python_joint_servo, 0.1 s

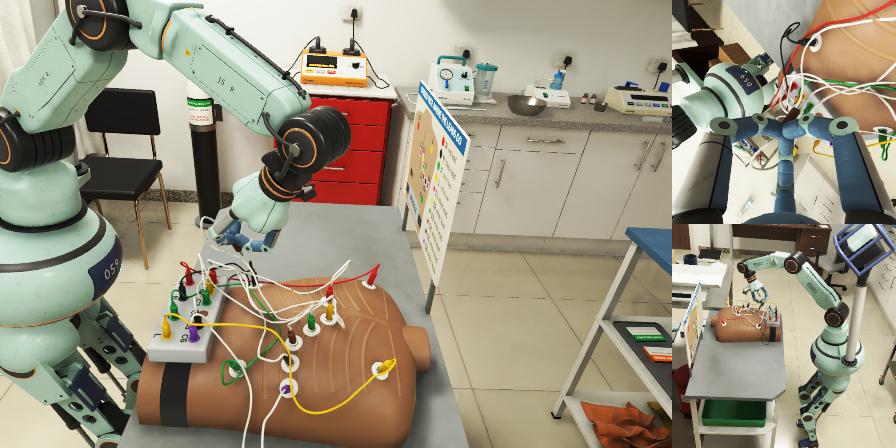R joints 28 39 71 3 100 48, 403 -211 233, -51 29 -81, 10 -91 -40, 0, tips 0 -9 133, 7 3 130, -6 6 133. Torso joints 303. Base. Camera 538 -828 631, 5 86 -50, 100 -2 6
arm.servo_j([0.491, 0.684, 1.245, 0.058, 1.752, 0.842])
arm.gripper.move(0.000)
arm.move_thumb(0.000, -0.009, 0.133)
arm.move_index(0.007, 0.003, 0.130)
arm.move_middle(-0.006, 0.006, 0.133)
torso.move(0.303)
base.move(0.000, 0.000, 0.000)

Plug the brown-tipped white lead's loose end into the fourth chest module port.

arm.servo_j([0.524, 0.731, 1.192, -0.006, 1.830, 0.998])
arm.move_thumb(0.000, -0.001, 0.127)
arm.move_index(0.000, -0.001, 0.125)
arm.move_middle(0.005, -0.003, 0.124)
base.move(0.000, 0.000, 0.001)
